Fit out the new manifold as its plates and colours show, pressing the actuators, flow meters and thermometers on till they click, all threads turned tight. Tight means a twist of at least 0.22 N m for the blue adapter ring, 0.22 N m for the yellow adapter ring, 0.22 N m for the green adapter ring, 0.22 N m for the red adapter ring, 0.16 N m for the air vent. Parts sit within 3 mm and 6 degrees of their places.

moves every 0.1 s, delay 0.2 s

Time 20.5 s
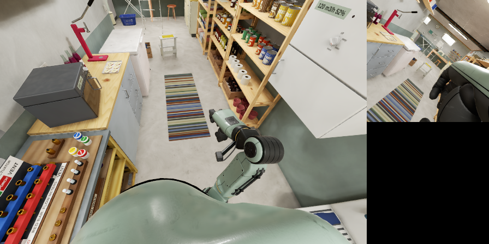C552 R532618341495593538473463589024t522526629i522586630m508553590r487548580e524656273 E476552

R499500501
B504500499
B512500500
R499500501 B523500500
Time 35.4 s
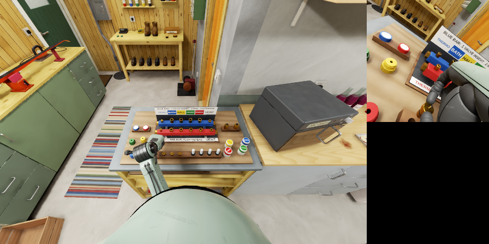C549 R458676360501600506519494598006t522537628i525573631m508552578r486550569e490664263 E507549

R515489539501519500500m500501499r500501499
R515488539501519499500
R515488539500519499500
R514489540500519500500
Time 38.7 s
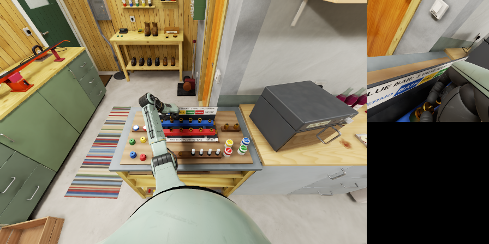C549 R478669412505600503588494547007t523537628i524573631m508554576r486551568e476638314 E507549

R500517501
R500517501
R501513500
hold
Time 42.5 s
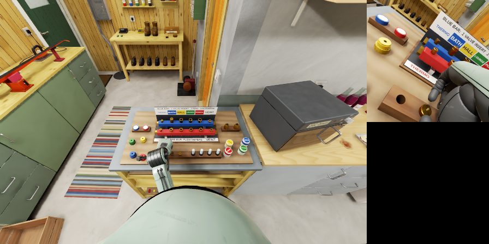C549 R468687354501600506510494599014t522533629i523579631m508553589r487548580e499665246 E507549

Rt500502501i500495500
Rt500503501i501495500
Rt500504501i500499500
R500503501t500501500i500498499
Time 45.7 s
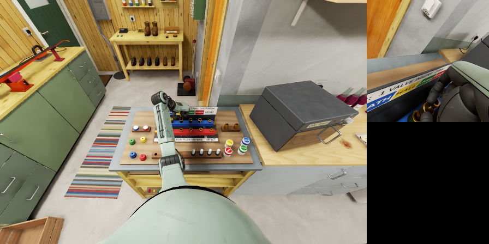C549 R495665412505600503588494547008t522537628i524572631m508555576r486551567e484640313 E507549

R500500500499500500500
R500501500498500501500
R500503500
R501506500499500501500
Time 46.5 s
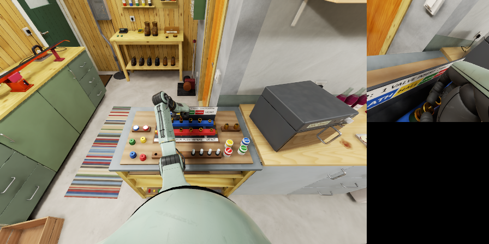C549 R495667412504600501588496547008t522537628i524572631m508555576r486551567e484640314 E507549

R500502500t502516493i503484492m500499501r500500501
Rt503523488i505478487
R500504500t503524487i505477486
R500505500t503525487i505476486m500500499
R500507500
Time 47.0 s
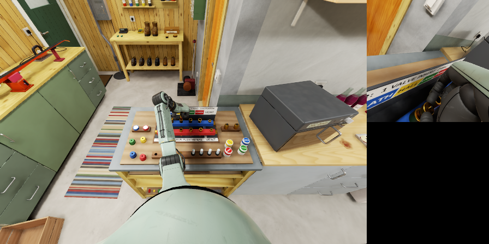C549 R495667412504600501588496547007t522537628i524572631m508554577r486551568e484640314 E507549

R500510500i505476485r500500499
R500513500
R499515500
R499516500
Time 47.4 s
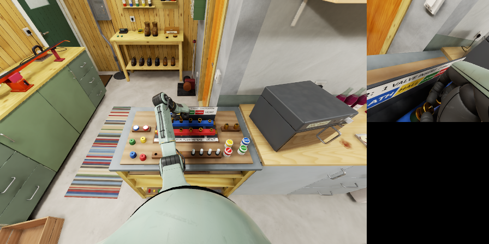C549 R495669412504600501588496547007t522537628i524572631m508554576r486551568e485640313 E507549

R499515500
R500512500
hold
hold
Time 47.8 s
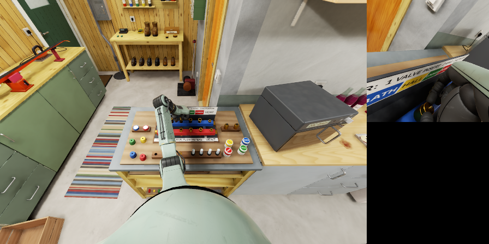C549 R495673412504600502588496547007t522537628i524572631m508554576r486551567e485641313 E507549

R500505500t502513495i502487494
R500501500t500500501i500499500
Rt500499500i500501500
R500501500
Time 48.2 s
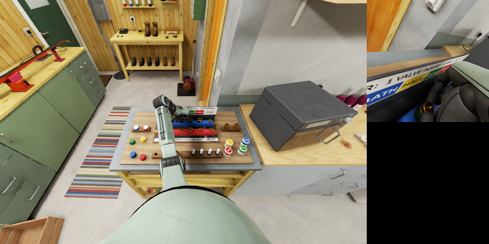C549 R495673412504600501588496547007t522537628i524572631m508554576r486551567e485641312 E507549

R500499500t500499500i500501500
R500497500t500498500
R500491501t500494501i499505499m500500501r500500501
R500485499t501491501i499511499m500499506r500498506
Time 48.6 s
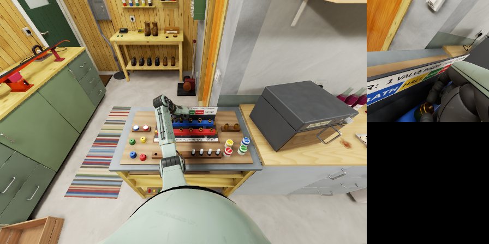C549 R495672412504600501588496547010t521535629i524574631m508554576r486551567e485641312 E507549

R498487489t501495500i499508500m500500507
R495493476500498500500t500499499i499504500m500500507r500499506
R492500465501497499500t500502499m500500507r500499507
R490506457500497499500m500499506
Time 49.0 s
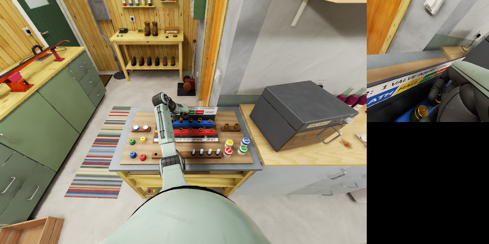C549 R494668408504600501588496548022t522527629i523584631m508553582r487549573e484643309 E507549

R489509452500497500500i500499500
R488511451500497500500m500500502r500500502
R489514451499497500500r500500501
R489517451499497499500
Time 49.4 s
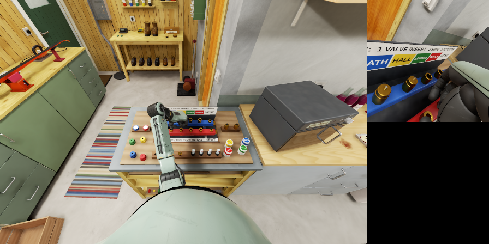C549 R489670390504600503585495552019t522529628i523583630m508552589r487548579e485654292 E507549

R489519452500497499500
R489520454500497500500
R490519458499497500500
R492517464499498500500
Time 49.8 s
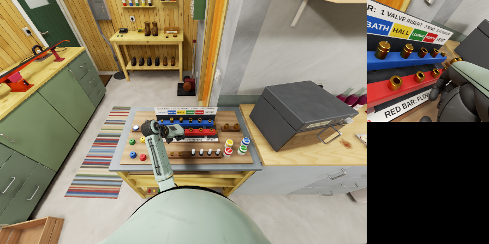C549 R484677369505600504583493556019t522529628i523583630m508553589r487548580e488662272 E507549

R494513474499499500500
R496509482499499500500
R498504491
hold
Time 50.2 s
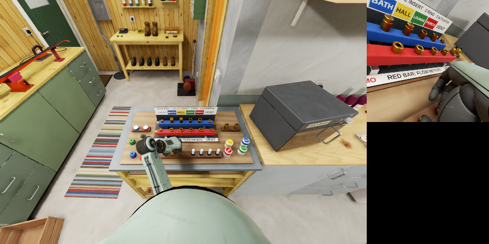C549 R481683355505600504581493558019t522529628i523583630m508553589r487548580e491664261 E507549

hold
hold
R500505500t500503500i500496500
R500510500t500505500i500495500
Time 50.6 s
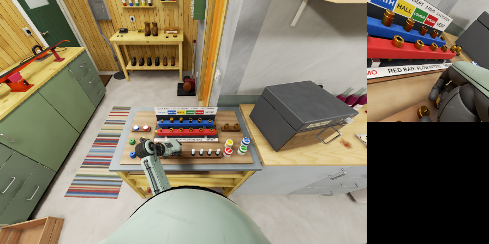C549 R481684353505600503581494559019t522529628i523583630m508553589r487548580e492664260 E507549

R500511499i500495500
R500508499i500495500
R500504500t500502500i500495500
Ri501495500
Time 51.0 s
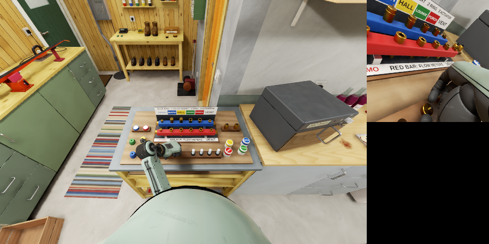C549 R481688353505600503581494559012t522534628i523578631m508553589r487548580e492664259 E507549

Rt500503501i500499500
Rt500500501
Rt501502499i501496498m500500499r500500499
Rt501506497i501492496m500500496r500500496
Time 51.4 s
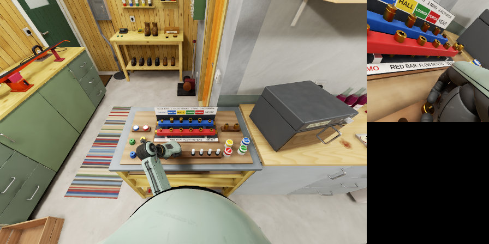C549 R481688353505600503581494559009t522536628i524575631m508553589r487548580e492664259 E507549

Rt502508497i502490495
R500501500m500500496r500500496
R500497500t501509497i501490496m500500496r500500497
R500491500i501490496m500500496r500500497
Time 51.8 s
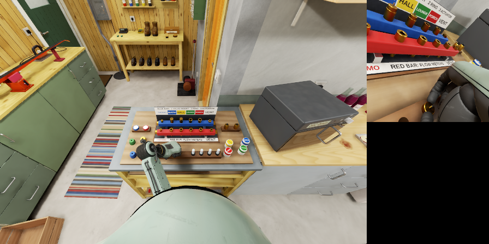C549 R481688353505600503581494559007t522537627i524573630m508553586r487548576e492664259 E507549

R500482500t500506498i501493498m500500496r500501497
R501476502t501503499i501496499m500500496r500501497
R505476510i501495498m500500496r500501497
R510478520500501500500t501505498i501494497m500500497r500501497
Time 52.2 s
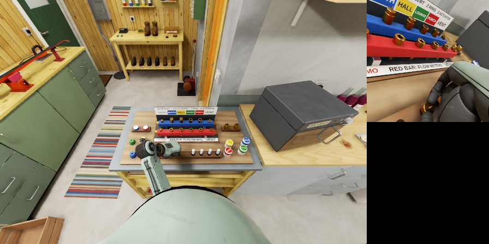C549 R481682353505600503581494559007t522537628i524573631m508553580r487549572e491664261 E507549

R516481532500502500500t500506497m500501498
R521483542500503500500t500507497i501492496m500501498r500501498
R524483546500503500500t501508497i502491496r500502499
R524483547500503500500t501509496
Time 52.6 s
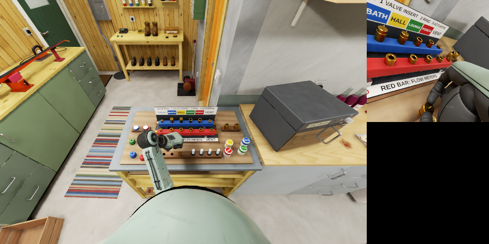C549 R486673364505600503582494557007t522537628i524573631m508553577r487550569e488661275 E507549

R524484547501503499500
R524486547501504499500
R525491548501504500500
R525495548501503500500
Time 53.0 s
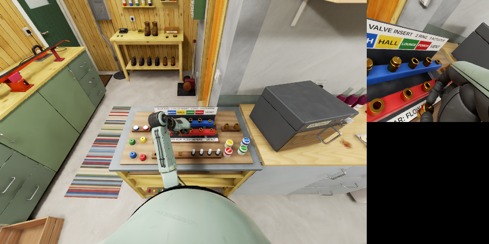C549 R497666384505600502585494553007t522537628i524573631m508554576r487552568e488654294 E507549

R523498545501503500500
R519500539
R514502529502502499500
R509503519
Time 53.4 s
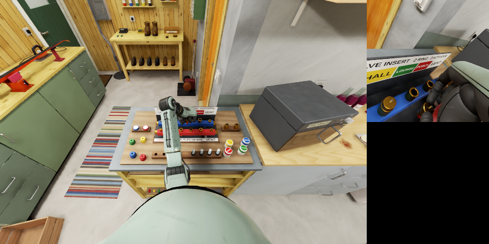C549 R507664404505600501587495549007t522537628i525573631m508554576r487552568e491644309 E507549

R504502510
R501500503501500500500
Rt501507497i501492496
Rt500504498i500495498r500500499
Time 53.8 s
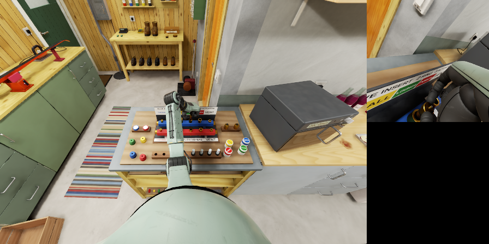C549 R511665412506600502588494547007t522537628i525573631m508554575r487552568e492641313 E507549

Rt500503498i500496498
hold
R499500500
hold
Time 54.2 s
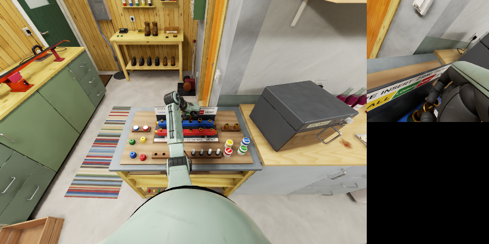C549 R511665412506600503588494547007t522537628i524573631m508554575r487552567e491642312 E507549

hold
hold
R500501499
R500503499
R500505499
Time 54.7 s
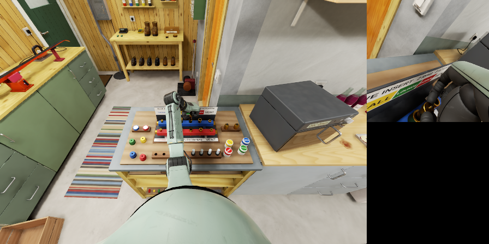C549 R511666412506600503588494547007t522537628i524573631m508554576r487552567e491642312 E507549

R500506500
R500504500
hold
hold
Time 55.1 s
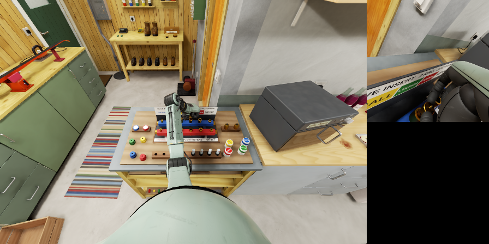C549 R511667412506600503588494547007t522537628i524574631m508554575r487552567e491642312 E507549

R500502500t500504499i501494498m500500501r500499501
R500503500t501508497i502491496r500499502
R500504500t502513494i503486493
R500505500t502516493i503483492
R500507500t502518491i503481490r500500499
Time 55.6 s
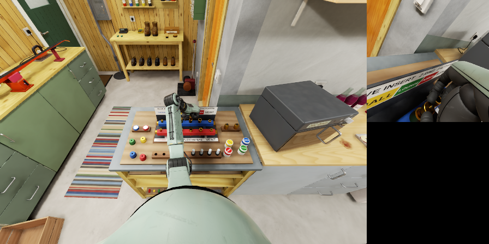C549 R511668412506600503588494547007t522537628i524573630m508554576r487551568e491642312 E507549

R500510500t503521490i504479488
R499512500t503523488i503477486m500500499
R499515500i502477486r500501500
R500517500
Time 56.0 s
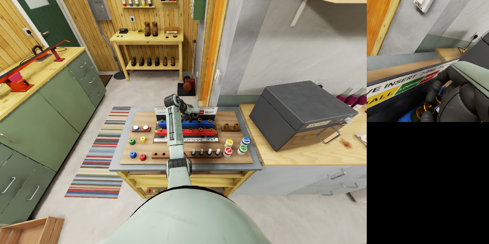C549 R511670412506600503588493547007t522538627i525573631m508554576r487551568e491643311 E507549

R499517500
R499513500
hold
hold
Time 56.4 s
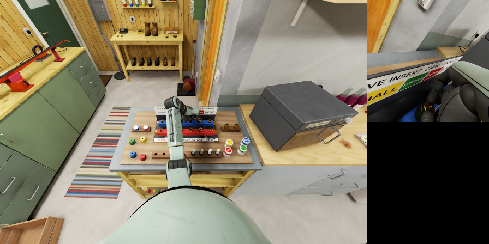C549 R511673412506600504588493547007t522538627i524573631m508554575r487552568e492644311 E507549

R499505500t502512495i502487494
R500501500t501500500i500499500
Rt500499500i500501500
R500501500
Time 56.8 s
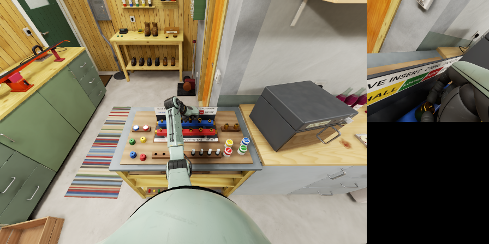C549 R511673412506600503588494547007t522537628i524573631m508554575r487552568e491644310 E507549

R500500500t500499500i500501500
R500497501t500498500i500501500
R500491501t500494501i499505500m500500501r500500501
R499485498t501491500i499509499m500499506r500498505
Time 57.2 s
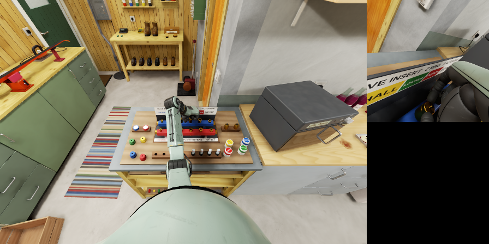C549 R511672412506600503588494547010t521536628i524576631m508554575r487552568e491643310 E507549

R497486489500497500500t501495501i499507500m500498509r500497508
R494490478500495500500t500499500i499503500m500498509r500497508
R490499466500492500500t500501500m500500507r500499506
R487506457500490500500t500501500m500501505
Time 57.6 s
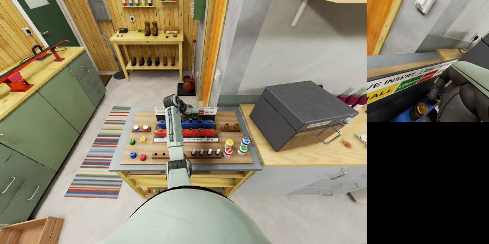C549 R509667407506600503586494551020t522529629i523584631m508552584r487549576e491646307 E507549

R486510452499489500500r500500502
R485512451499488500500
R485515451499488500500
R486516451499488500500
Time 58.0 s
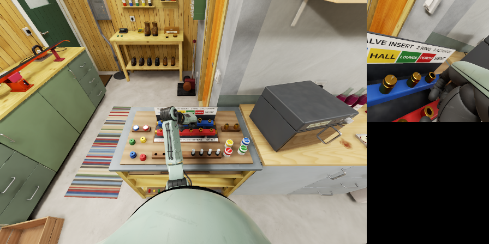C549 R503670387505600504576493564019t522529629i523583631m508553589r487549579e492657287 E507549

R486517452499489501500
R486517454499489501500
R488518458499490500500
R490517464500492500500
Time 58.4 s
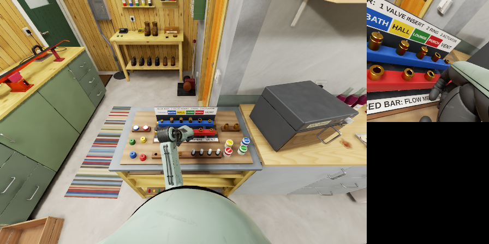C549 R497677366504600505564494577019t522530629i523583631m508553589r487549579e495664264 E507549

R493515474500494501500
R495511484499496501500
R497506493499498500500
R499502498
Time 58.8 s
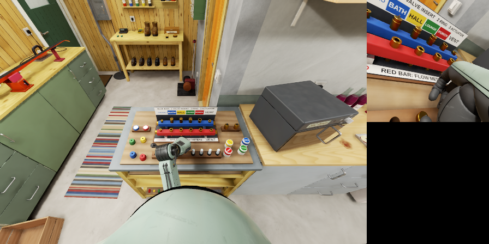C549 R493684354504600505556494582019t522530629i523583631m508553589r487549579e498665249 E507549

hold
hold
hold
R501505500t500501500i500498500
R501510500t500505500i500495500
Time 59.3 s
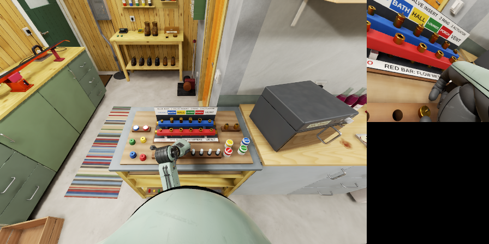C549 R493684353504600505556494583019t522530629i523583631m508553589r487549579e498665248 E507549

R500510499
R500508499i501495500
Ri501495500
Ri500495500
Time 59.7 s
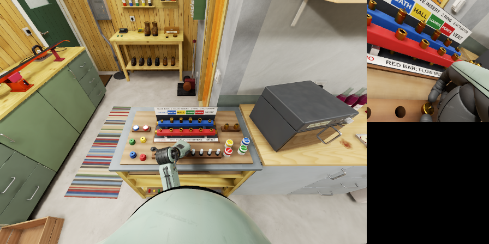C549 R493688353504600505556494583012t522534628i523578631m508553589r487549579e499665246 E507549

Rt500502501i500495500
Rt500503501i500500499
Rt500499500i500499499
Rt501503499i501496498m500500499r500500499
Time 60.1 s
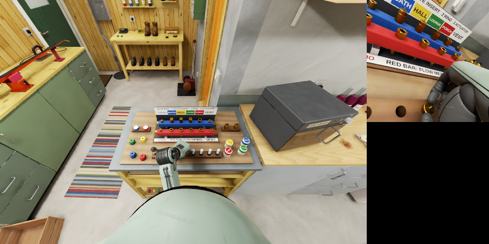C549 R493688353503600505556494583009t522536628i524575631m508553589r487549579e499665246 E507549

Rt501506498i502491497m500500496r500500496
Rt501509498i502490496
R500497501t501508497m500500496r500500496
R500491501t501509497i501490496m500500496r500500497
R500483500t501510496m500500496r500500497
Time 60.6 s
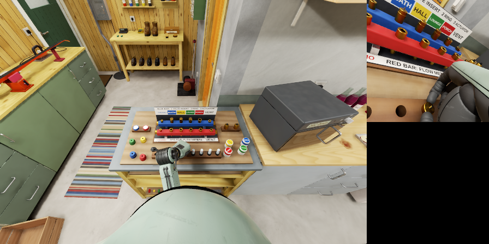C549 R493688353504600505556494583007t522536628i524573630m508553585r487549576e499665247 E507549

R501477501m500500496r500501497
R504476508500501500500m500500496r500501497
R509478517500504500500
R515482527500507500500m500500497r500501497
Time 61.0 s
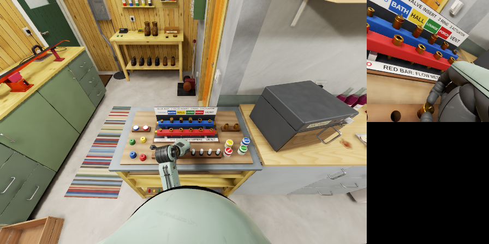C549 R494680354504600505556494583007t522537628i524573630m508553580r487549571e497665252 E507549

R520485535500508500500
R523486539500509500500m500501498r500501498
R524485540500510500500
R524484540500510499500
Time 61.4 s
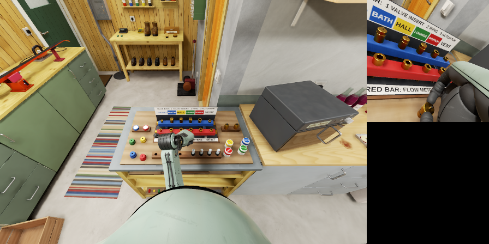C549 R501672366504600504564494576007t522537628i524573630m508553577r487550568e495663269 E507549

R523485541500510499500
R523489542501510500500
R524492542501510500500
R524495542501510499500
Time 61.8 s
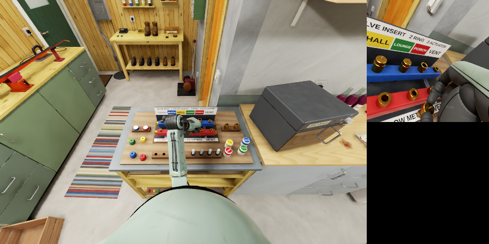C549 R511666384504600503575495566007t522537628i524573630m508554576r487551568e495656290 E507549

R523497541501510499500
R521500536501509499500
R518502531501507500500
R513503523501505500500
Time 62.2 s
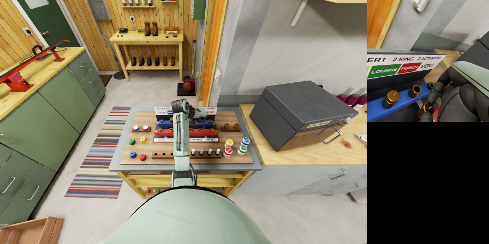C549 R522664402505600502584495553007t522537628i524573630m508554576r487551568e498647306 E507549

R508502515501503499500
R503502507501502499500
hold
R499500500
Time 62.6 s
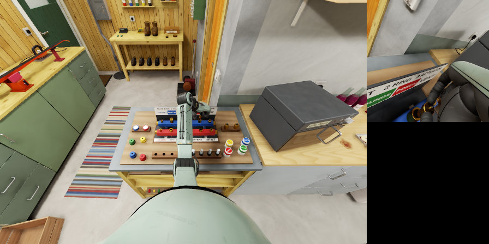C549 R527665411506600502588494547007t522537628i524573630m508554576r487551568e499642312 E507549

hold
hold
R500501500499500503500
R500502500498500505500
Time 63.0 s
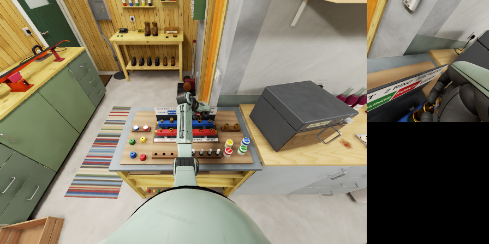C549 R527665412506600503588494547007t522537628i524573630m508554576r487551568e499642312 E507549

R500504500
R500507499
R500505499
hold
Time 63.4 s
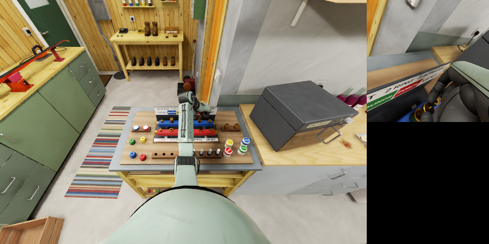C549 R527667411501600501588498547007t522537628i524573630m508554576r487551568e500642313 E507549

hold
R500502500t502516492i503485492m500500501r500501501
R500503500t503523488i504478487
R500504500t504524488i505477487
R500505500t503525487i504476486m500500499r500500499
